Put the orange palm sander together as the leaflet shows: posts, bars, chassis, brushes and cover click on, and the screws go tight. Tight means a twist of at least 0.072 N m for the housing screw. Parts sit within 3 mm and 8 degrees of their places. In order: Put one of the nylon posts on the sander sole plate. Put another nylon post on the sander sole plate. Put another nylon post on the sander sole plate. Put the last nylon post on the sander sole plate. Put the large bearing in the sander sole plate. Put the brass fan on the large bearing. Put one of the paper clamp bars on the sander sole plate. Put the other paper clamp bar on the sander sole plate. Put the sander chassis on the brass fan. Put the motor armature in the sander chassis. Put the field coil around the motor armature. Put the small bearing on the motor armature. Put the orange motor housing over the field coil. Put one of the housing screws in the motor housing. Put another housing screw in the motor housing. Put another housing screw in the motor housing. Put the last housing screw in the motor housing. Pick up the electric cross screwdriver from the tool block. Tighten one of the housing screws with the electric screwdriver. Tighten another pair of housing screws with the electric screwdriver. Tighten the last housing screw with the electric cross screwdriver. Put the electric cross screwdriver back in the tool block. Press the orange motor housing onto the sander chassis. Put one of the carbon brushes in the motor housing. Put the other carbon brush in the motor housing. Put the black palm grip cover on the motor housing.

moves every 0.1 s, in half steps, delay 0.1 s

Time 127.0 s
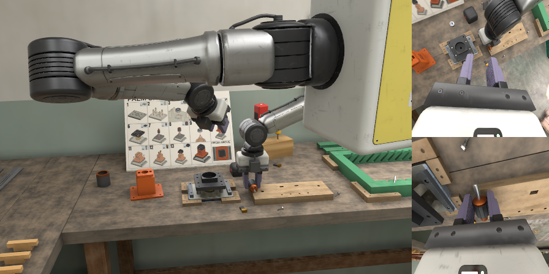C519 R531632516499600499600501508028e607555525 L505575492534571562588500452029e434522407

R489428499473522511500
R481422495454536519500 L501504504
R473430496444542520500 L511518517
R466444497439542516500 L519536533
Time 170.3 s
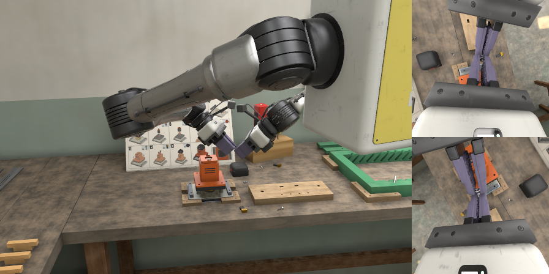C519 R520605514432571520528500596008e619537535 L515602515568571482473501404008e452554450

hold
hold
hold
R516496495499500498500 L488486504503500503500
R533492486498500494500 L470476511505502509500
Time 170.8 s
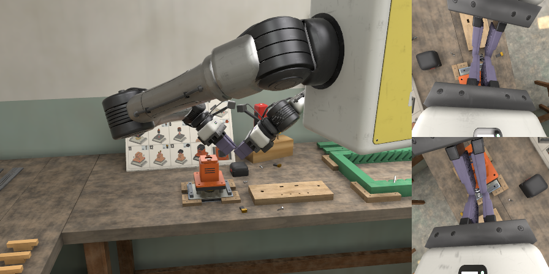C519 R523604513433572519528500596012e620537535 L513600516566573483473502404008e451553450

R535490474494500477500e484444505 L441482525510506525500e488460510
R531490459489500458500 L414496537516510541500
R525490449485500443500 L396510546520512556500
R526490440481500435500 L397528548521514560500
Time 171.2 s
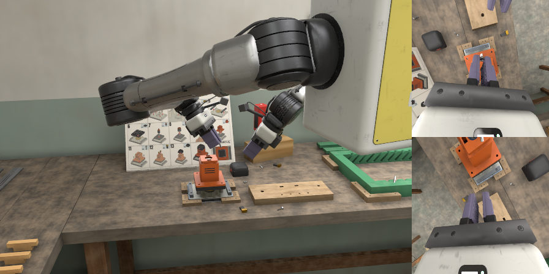C519 R529602504460591512528500596012e611522535 L494601524538592488465503406008e449545453

R525488436480500437500 L418548538517514553500
R522488435482500443500 L443560525512510540500
R519488444486498455500 L473568511506504521500
R516490459490498469500 L493570503503502507500e515524509
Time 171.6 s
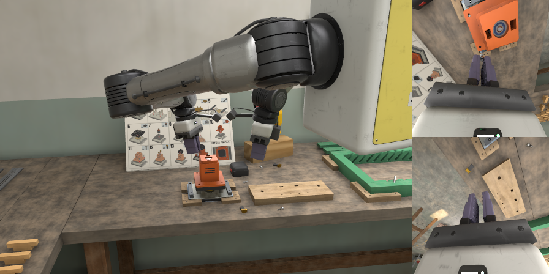C519 R534600492496600501528500596012e596511529 L484614529515599493459500409008e452545457

R509494480496500485500 L500560500e512520506
R502498493 L503542500
L500526500
L500512500
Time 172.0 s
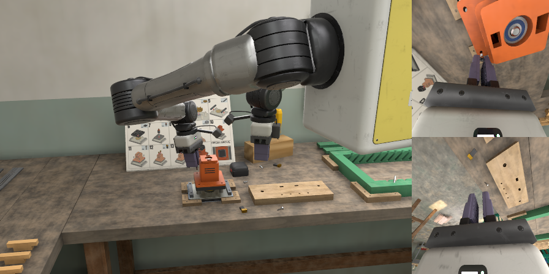C519 R535599490500600500528500596012e594511528 L484621529514599494458500409008e454549458

hold
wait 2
L501502502
L501504502
L500504500
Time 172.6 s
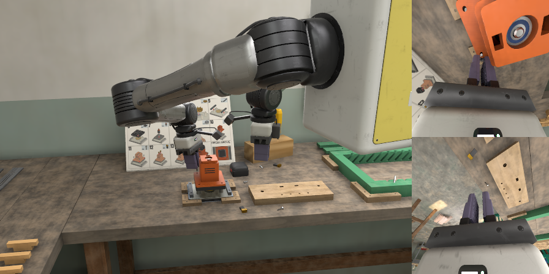C519 R535599490500600500528500596012e594511528 L484622529514599494458500409008e455549458

L500506500
L500508500
L500510500
L500506500
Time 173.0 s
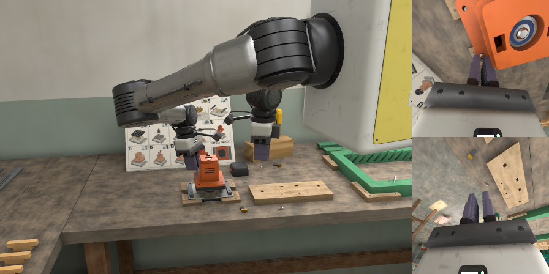C519 R535599490500600500528500596012e594511528 L484624529514599494458500409008e455550458

hold
hold
L501506502
L501512502
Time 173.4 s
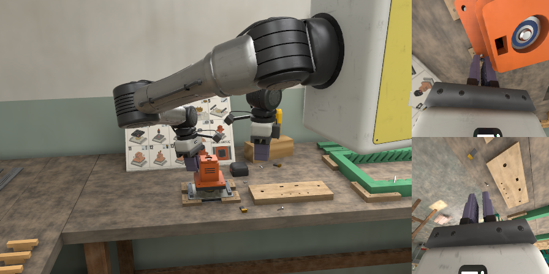C519 R535599490500600500528500596012e594511528 L484625529514599494458500409008e455551458

L500510500
L500506500
hold
hold
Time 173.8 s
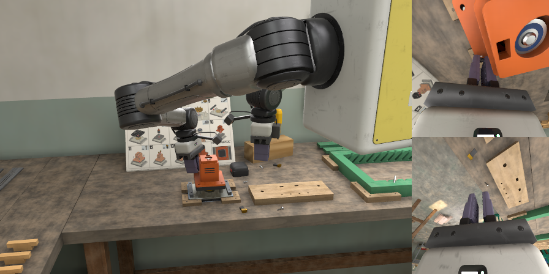C519 R535599490500600500528500596012e594511528 L484626529514599494458500409008e456551459

hold
L500500500502500499510
L500500500502500499507
hold
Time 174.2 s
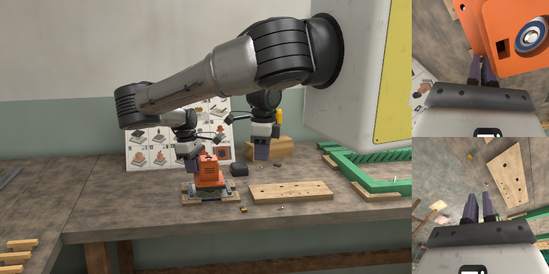C519 R535599490500600500528500596012e594511528 L484626529515599494458501409011e456551458

hold
L500496500
L500476500
L500452500
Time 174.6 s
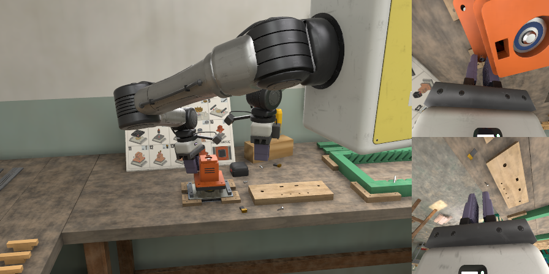C519 R535599490500600500528500596012e594511528 L484624529515599494458501409015e455550458

L500432500
L500424500500500503500
L498412501503500510500e479452494
L497406503507500518500e482446500
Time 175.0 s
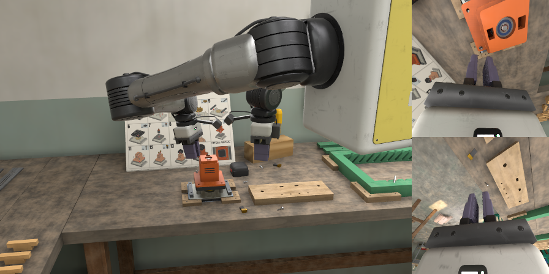C519 R535599490500600500528500596012e594511528 L484608529511599496458501409015e451543456

L494418502508500519500
L496442501505500516500
L500470500502500509500
hold
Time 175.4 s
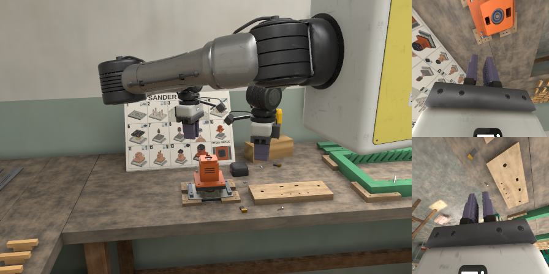C519 R535599490500600500528500596012e594511528 L483594529500600500459500409015e449535456

L500500500
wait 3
B500500504
B500500515
B500500531
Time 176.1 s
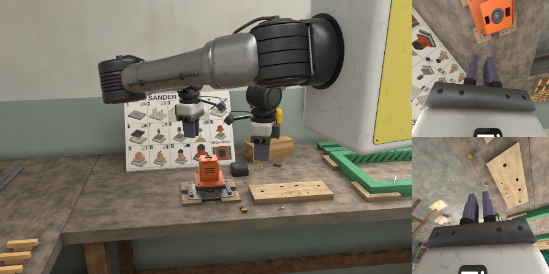C519 R534599490500600500527500596012e592511528 L482594528500600500459500409015e448535454

B500500546
B500500558
B500500566
B500500570
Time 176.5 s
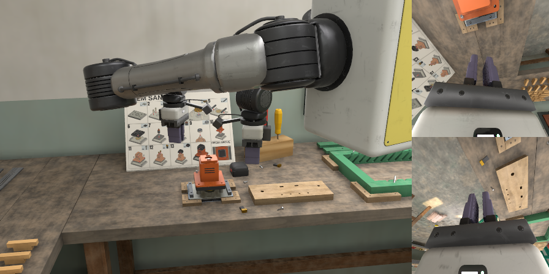C519 R524599481500600500513500599012e574511527 L467594512500600500473500404015e444535431

B500500568
B500500563
B500500554
B500500541
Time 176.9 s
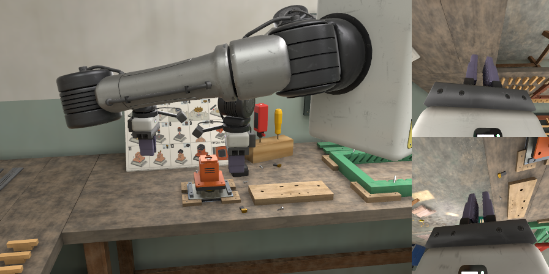C519 R513599468500600500493500600012e553511523 L451594486500600500493500400015e444535403

B500500526
hold
hold
R501500504 B500500500
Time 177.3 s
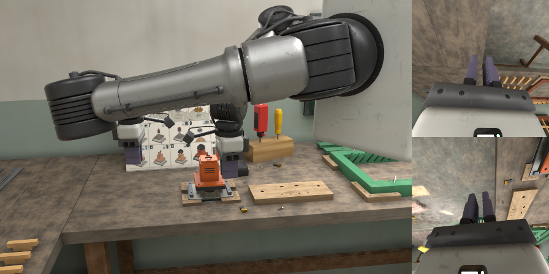C519 R509599463500600500486500599012e549511521 L447594477500600500499500400015e445535397

R502496519495496504500
R504492540492490509508 L502502499
R508488573485482520500 L523508502500498500500
R510484595480474529500 L548514508500498500504
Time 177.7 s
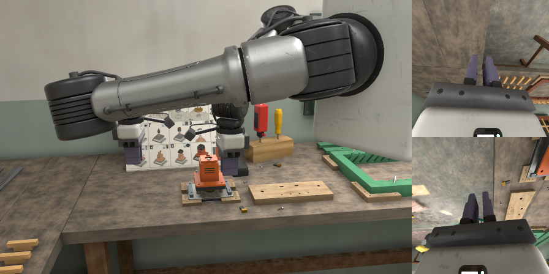C519 R510598469495600496481503598013e557511531 L447594477500600500500500400015e445536397

R512480604475466539500e625500600 L580520510500496500500
R511478602474462544500e640510593 L601524510500492500500
R510480595478466546500e635520574 L604524511500490500500
R510484585483470542500 L597518509500492500500
